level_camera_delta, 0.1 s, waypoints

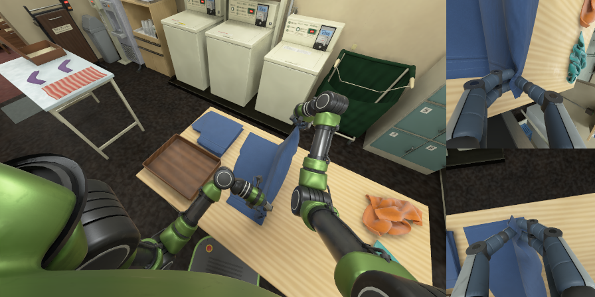R 371 568 535, 29 92 25, 78 -7 -62, 0, tips 0 -14 143, 12 1 145, -12 1 145. L 164 667 170, 51 84 -17, 72 -53 -46, 0, tips 0 -2 143, 12 -18 146, -12 -19 145. Base. Head 14 54. Camera 1604, -1 82 58, 100 1 0

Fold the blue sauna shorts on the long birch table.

R548458468501500497500t500518492i500486492m500486493 L527481481504498497500t500485490i500515494m500513496 B500501500 E501500
